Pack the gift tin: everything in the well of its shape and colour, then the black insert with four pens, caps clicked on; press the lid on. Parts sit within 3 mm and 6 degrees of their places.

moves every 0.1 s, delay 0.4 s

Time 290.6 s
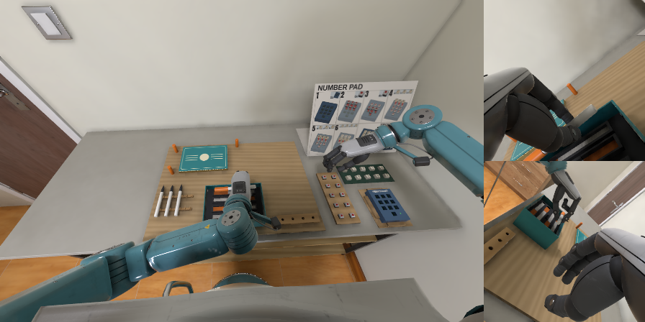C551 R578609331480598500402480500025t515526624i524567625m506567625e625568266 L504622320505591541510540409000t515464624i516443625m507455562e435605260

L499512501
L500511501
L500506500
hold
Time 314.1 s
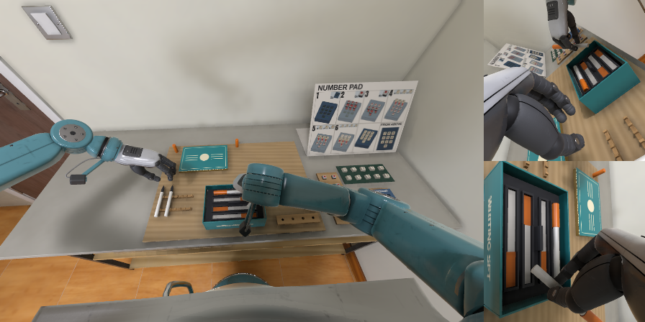C551 R511617309540592503438524575000t516536624i516557625m506545563e573592287 L441609322519598503403520486026t515474624i524433625m507433625e377557258

R483500495495517509500e493493508
R483500494495517509500e493493508
R483500494496517509500e493492507
R483500495496517509500e494493506
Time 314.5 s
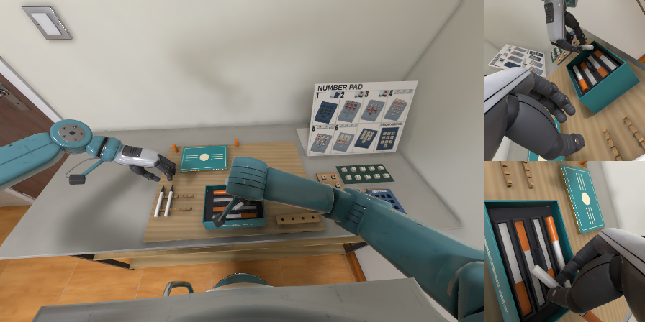C551 R502617306528595488456524586000t516536624i516557625m506545563e567591289 L441609322519598503403520486026t515474624i524433625m507433625e377557258

R485502495497517509500e495496504
R487506495497516509500e497499501
R490508496498512507500e500501499
R494509497499508505500e501502498
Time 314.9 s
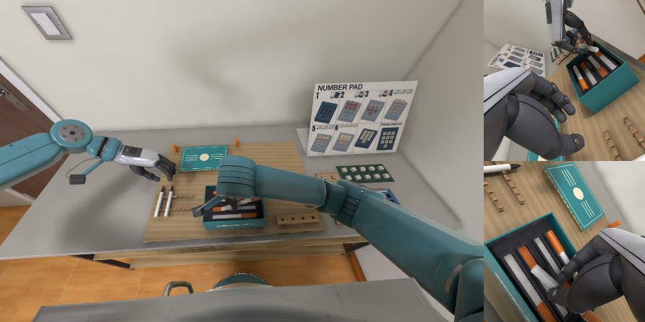C551 R495617303511596476475526593000t516536624i516557625m506545563e564587292 L441609322519598503403520486026t515474624i524433625m507433625e377557258

Re501502499
R500502500
R500500500500500500500
R500500500
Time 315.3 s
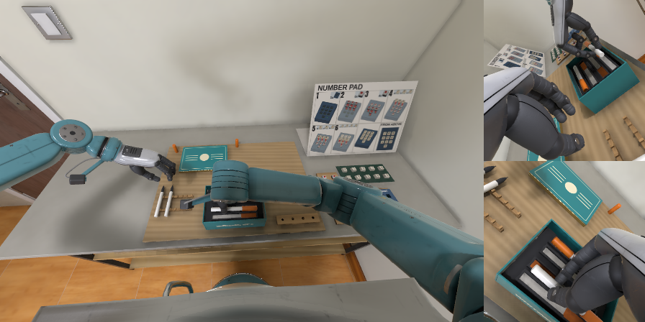C551 R489620301495596472492528596000t516536624i516557625m506545563e564588292 L441609322519598503403520486026t515474624i524433625m507433625e377557258

R500501500
R501507500e503496503
R502513500500500499500e505493505
R502515501e504496503
R501513500500499499500
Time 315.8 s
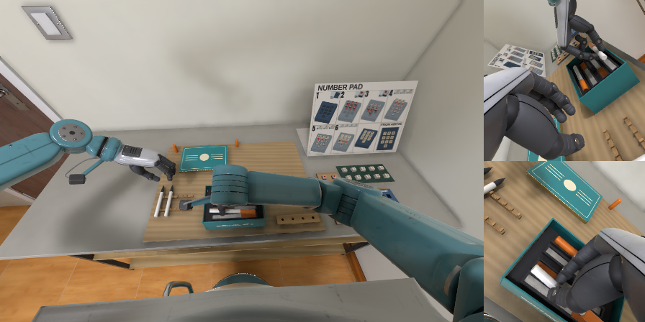C551 R488621301493596472494528596000t516536624i516557625m506545563e564588292 L441609322519598503403520486026t515474624i524433625m507433625e377557258

R500508500
R500502500500500500500
R500500500
hold
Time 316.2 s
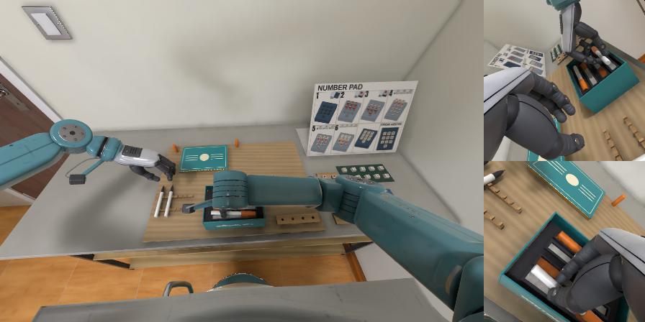C551 R489626301495596472493528596000t516536624i516557625m506545563e566586293 L441609322519598503403520486026t515474624i524433625m507433625e377557258

hold
R501500500500500501500
R502499500
R502499500500499502500
R502499500t501509497i501492497
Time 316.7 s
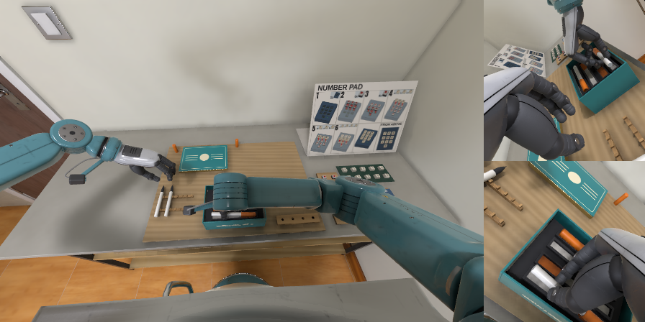C551 R489627301495596472493528596000t516536624i516557625m506545563e566587293 L441609322519598503403520486026t515474624i524433625m507433625e377557258

Rt500503499i500497499
Rt500499500i500501500
Rt500499500i500501500
Rt500498500i500502500
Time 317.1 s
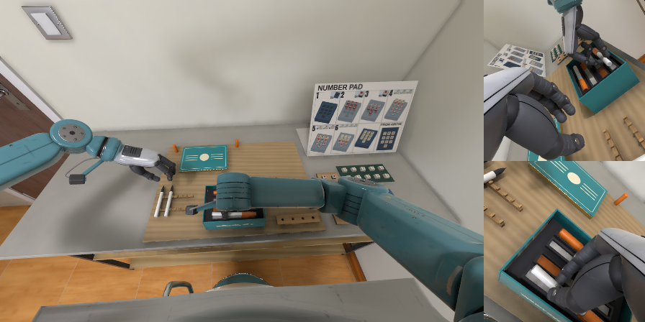C551 R490627301493596472492528596000t516536624i516557625m506545563e568587293 L441609322519598503403520486026t515474624i524433625m507433625e377557258

Rt500498500i500502500
Rt500497500i500502500
Rt500498500m500500502
Rm500498504
